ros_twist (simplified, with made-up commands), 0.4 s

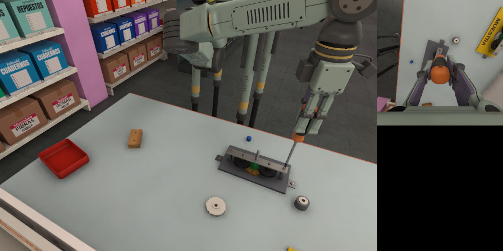R 530 429 217, 0 1 -100, 90 44 0, 30. Base. Camera 1002 440 520, -64 -45 -63, -57 82 0

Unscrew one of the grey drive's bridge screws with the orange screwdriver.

twist: {linear: {x: 0.005, y: -0.001, z: -0.001}, angular: {x: -0.01, y: 0.01, z: -2.20}}
gripper: {position: 0.000}
cmd_vel: {linear: {x: 0.000, y: 0.000}, angular: {z: 0.000}}
